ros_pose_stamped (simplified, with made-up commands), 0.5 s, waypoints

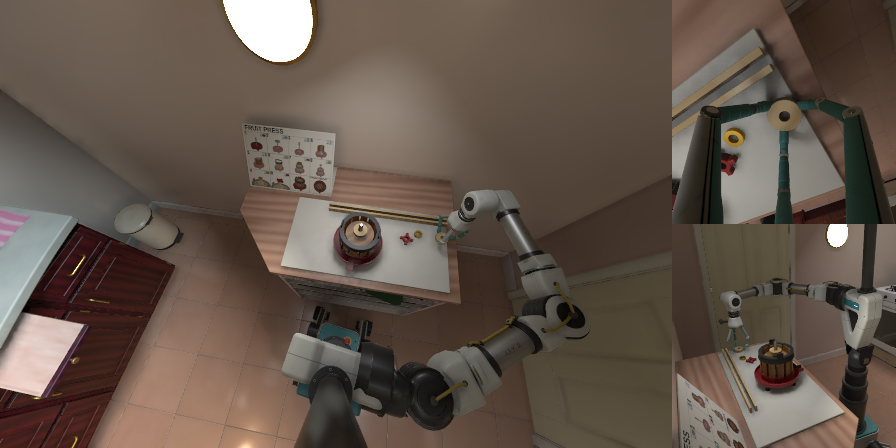R 606 -332 30, 0 0 -100, -81 -59 0, 45, tips 0 -28 199, 25 14 199, -26 15 199. Base. Camera 103 8 946, 43 13 -90, 28 -96 -1
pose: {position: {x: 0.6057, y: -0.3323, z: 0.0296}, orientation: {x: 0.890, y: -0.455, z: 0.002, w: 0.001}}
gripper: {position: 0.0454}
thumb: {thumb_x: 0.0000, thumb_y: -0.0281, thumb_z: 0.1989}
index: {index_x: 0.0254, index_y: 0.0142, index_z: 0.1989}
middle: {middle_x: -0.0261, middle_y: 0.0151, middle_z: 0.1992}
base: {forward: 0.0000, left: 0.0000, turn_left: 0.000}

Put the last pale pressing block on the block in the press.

pose: {position: {x: 0.5823, y: -0.2689, z: 0.1027}, orientation: {x: 0.890, y: -0.455, z: 0.003, w: 0.000}}
gripper: {position: 0.0304}
thumb: {thumb_x: 0.0000, thumb_y: -0.0170, thumb_z: 0.1964}
index: {index_x: 0.0104, index_y: 0.0069, index_z: 0.1945}
middle: {middle_x: -0.0095, middle_y: 0.0056, middle_z: 0.1945}
base: {forward: 0.0001, left: -0.0001, turn_left: 0.000}
